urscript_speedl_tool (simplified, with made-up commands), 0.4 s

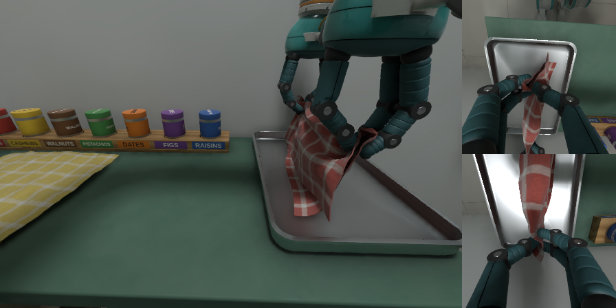R 142 79 371, 0 100 0, -100 0 3, 0, tips 0 -7 142, 12 6 144, -12 6 144. L 128 80 188, 0 100 0, -100 0 3, 0, tips 0 -7 141, 12 -19 144, -12 -16 146. Base. Head -3 27. Camera 184, 0 45 89, 100 0 0

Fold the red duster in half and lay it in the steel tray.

right: speedl(in_tool([-0.001, -0.070, 0.062, 0.00, 0.00, 0.00]), a=5)
right: rq_move(255)
right: set_thumb([0.000, 0.000, 0.000])
right: set_index([0.000, 0.000, 0.000])
right: set_middle([0.000, 0.000, 0.000])
left: speedl(in_tool([0.000, -0.069, 0.062, 0.00, 0.00, 0.00]), a=5)
left: rq_move(255)
left: set_thumb([0.000, 0.000, 0.000])
left: set_index([0.000, 0.000, 0.000])
left: set_middle([0.000, 0.000, 0.000])
set_base([0.000, 0.000, 0.000])
set_head([0.00, 0.00])
